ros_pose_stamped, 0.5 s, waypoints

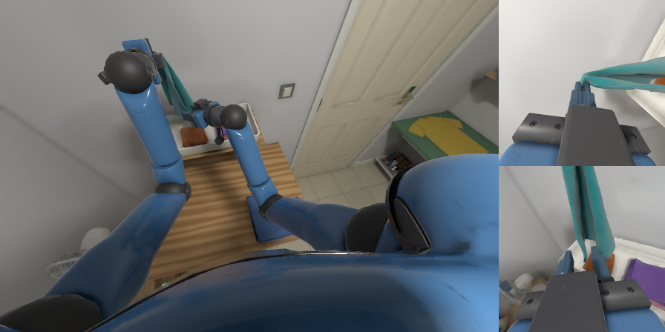R 626 65 1355, 72 60 -35, 63 -78 -5, 36. L 696 124 1512, 96 -1 -28, -28 0 -96, 4. Base. Camera 98 -18 1750, 53 -14 -84, -26 -97 0
right_pose: {position: {x: 0.6263, y: 0.0647, z: 1.3547}, orientation: {x: -0.778, y: -0.259, z: -0.532, w: 0.210}}
right_gripper: {position: 0.0355}
left_pose: {position: {x: 0.6960, y: 0.1239, z: 1.5123}, orientation: {x: -0.562, y: 0.567, z: -0.427, w: 0.424}}
left_gripper: {position: 0.0040}
base: {forward: 0.0000, left: 0.0000, turn_left: 0.000}

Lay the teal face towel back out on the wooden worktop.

right_pose: {position: {x: 0.6421, y: 0.0782, z: 1.3440}, orientation: {x: -0.778, y: -0.259, z: -0.532, w: 0.210}}
right_gripper: {position: 0.0296}
left_pose: {position: {x: 0.6960, y: 0.1238, z: 1.5125}, orientation: {x: -0.563, y: 0.567, z: -0.427, w: 0.424}}
left_gripper: {position: 0.0045}
base: {forward: 0.0000, left: 0.0001, turn_left: 0.000}
